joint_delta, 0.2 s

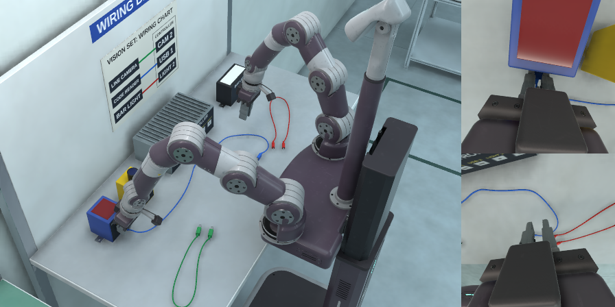R joints 15 22 11 116 15 29 -29, 418 -253 951, 10 11 -99, 3 -99 -10, 19. L joints 21 53 -7 106 32 12 -51, 529 340 867, 32 1 -95, 1 -100 -1, 16. Torso joints 700. Base. Camera -278 1141 2312, 33 -62 -71, -87 -49 2

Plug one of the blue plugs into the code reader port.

R515499516505514496346505 L502493500507498500501515 T502 B500500500
